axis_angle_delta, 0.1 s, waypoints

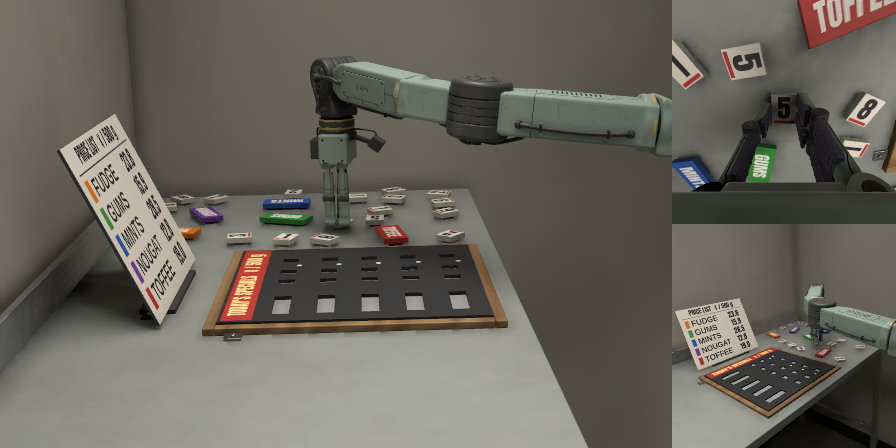R 787 -350 34, 0 0 -100, 27 96 0, 31. Base. Camera 860 1618 485, -3 -97 -23, -100 4 -4

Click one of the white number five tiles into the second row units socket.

position: 0.1 0.9 2.6; rotation: -0.01 0.00 1.00 6.0; gripper: 2.3
